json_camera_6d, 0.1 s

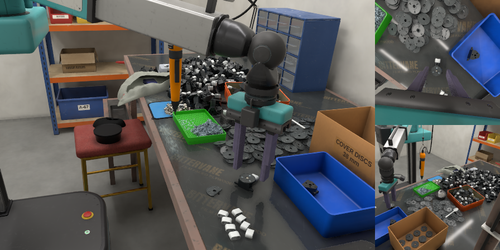R 144 100 725, -3 90 43, 76 30 -58, 58. Camera 1196, 2 -90 -43
{"arm": {"position": [0.144, 0.100, 0.725], "rotation": [0.654, -0.313, 0.689, 0.756, 0.301, -0.581], "gripper": 0.058}}

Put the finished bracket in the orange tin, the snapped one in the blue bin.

{"arm": {"position": [0.143, 0.106, 0.728], "rotation": [0.654, -0.313, 0.689, 0.756, 0.301, -0.581], "gripper": 0.058}}
